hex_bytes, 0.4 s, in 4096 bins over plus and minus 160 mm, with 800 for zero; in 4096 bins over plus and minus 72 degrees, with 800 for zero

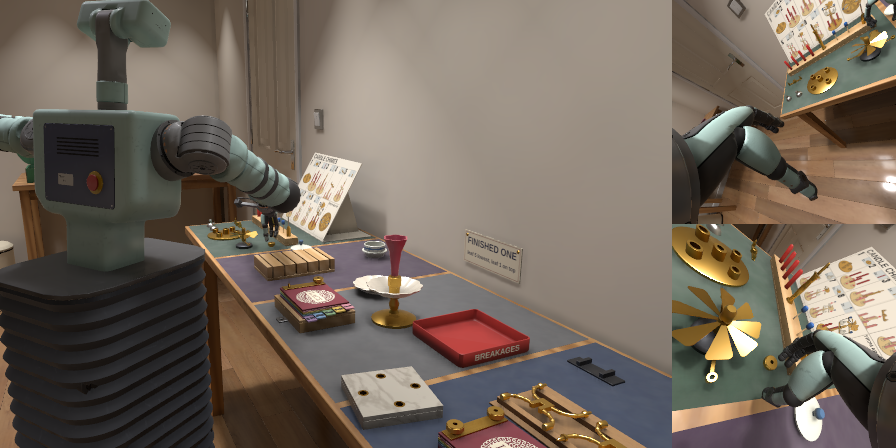R -218 445 1728, 0 100 -1, 24 1 97, 42, tips 12 12 104, 18 67 105, 4 66 105. L -682 275 1727, 0 100 0, -49 0 -87, 81, tips 13 10 103, 18 -89 104, 3 -90 105. Base. Camera 1289, 0 23 97, 100 0 0

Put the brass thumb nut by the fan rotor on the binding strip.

81085D8007FA7F77F4790800800800800800800800800800800800800800800800000800800800800800800800800800800800800
